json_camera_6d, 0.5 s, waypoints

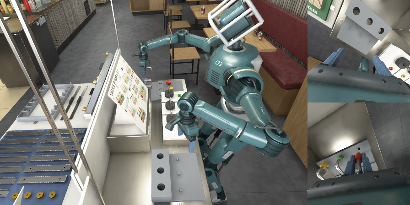R -77 -235 1600, 0 79 61, 21 -60 77, 20. L 136 164 860, 6 79 61, -34 -55 76, 90. Base. Camera 913, -6 -79 -61
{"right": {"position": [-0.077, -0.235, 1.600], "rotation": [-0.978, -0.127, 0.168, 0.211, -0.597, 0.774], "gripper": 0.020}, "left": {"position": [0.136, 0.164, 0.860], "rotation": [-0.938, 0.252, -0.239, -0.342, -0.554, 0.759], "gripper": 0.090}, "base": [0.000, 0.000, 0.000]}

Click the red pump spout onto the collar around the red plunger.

{"right": {"position": [-0.021, -0.250, 1.500], "rotation": [-0.977, -0.125, 0.170, 0.211, -0.597, 0.774], "gripper": 0.000}, "left": {"position": [0.136, 0.163, 0.860], "rotation": [-0.937, 0.252, -0.240, -0.343, -0.553, 0.759], "gripper": 0.090}, "base": [0.000, 0.000, 0.000]}
